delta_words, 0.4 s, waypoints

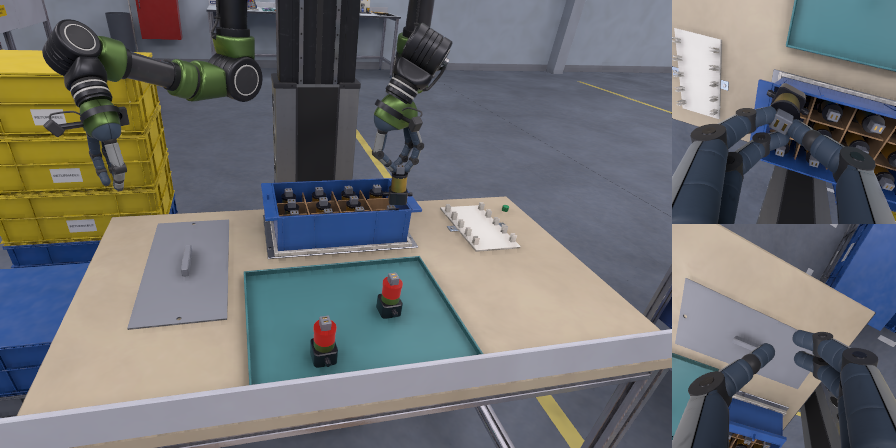R -407 369 740, 0 100 0, -68 0 73, 18, tips 0 -18 146, 12 17 147, -12 17 147. L 153 357 847, 18 98 4, -93 18 -32, 3, tips 0 12 144, 12 -16 146, -12 -1 144. Base. Camera 561, 3 52 86, 100 -5 0

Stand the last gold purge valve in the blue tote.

R right 0 open 1t500500500i500501500m500500500 L left 16 down 9 away 68 ccw 14 tipleft 1 close 3t500487494i500515494m500505497 B500500500
